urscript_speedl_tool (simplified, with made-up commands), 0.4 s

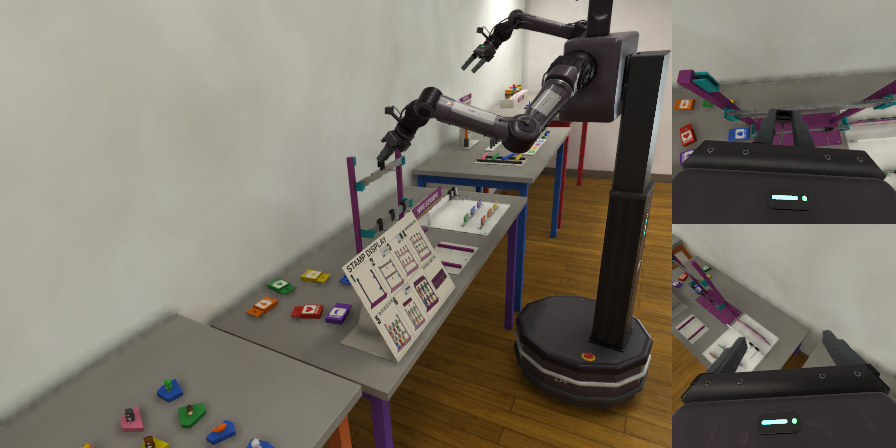R 598 219 2194, -74 66 -7, -13 -4 99, 110. L 120 419 1547, -55 73 42, 67 8 74, 23. Base. Camera 800, -4 39 92, 99 11 0

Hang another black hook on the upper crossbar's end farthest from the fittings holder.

right: speedl(in_tool([0.001, -0.001, 0.001, 0.00, 0.00, 0.00]), a=5)
right: rq_move(0)
left: speedl(in_tool([-0.001, -0.102, 0.059, 0.07, -0.06, -0.36]), a=5)
left: rq_move(254)
set_base([0.000, 0.000, 0.000])
